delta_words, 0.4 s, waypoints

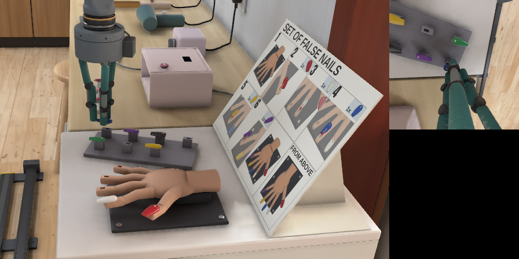R -171 512 1033, 0 100 0, -58 0 -81, 18. Camera 574, 3 46 89, 100 -6 0

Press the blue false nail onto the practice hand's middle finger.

R right 9 up 35 near 48 ccw 5 close 9
